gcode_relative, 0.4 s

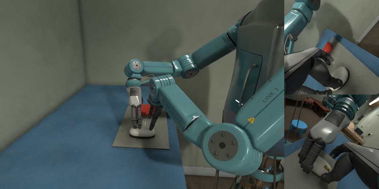R 475 -40 76, -7 -1 -100, -10 99 0, 67, tips 15 6 124, 24 88 126, 6 88 125. L 420 -47 73, 24 -3 -97, -9 99 -5, 67, tips 15 -6 124, 24 -88 126, 6 -88 125. Base. Camera 344 635 432, 16 -93 -33, -99 -17 0

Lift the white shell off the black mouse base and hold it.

T1 G91 G1 X-0.5 Y0.3 Z-12.2 A0.0 B0.0 C0.0 S66.9
T2 G91 G1 X0.2 Y-0.2 Z-10.8 A0.0 B0.0 C0.0 S67.5
